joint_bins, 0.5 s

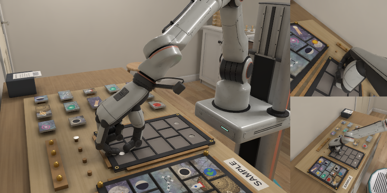R joints -25 22 94 -39 39 37, 700 249 19, 0 0 -100, 100 -3 0, 0, tips 24 50 155, 26 80 157, 9 62 97, -14 58 87, -30 56 78. Torso joints 380. Base. Camera 910 821 442, -41 -82 -39, -89 45 0

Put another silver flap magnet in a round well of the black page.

128 128 128 128 128 128 10 128 126 128 127 132 128 128 128 128 128 128 128 128 128 128 128 128 128 128
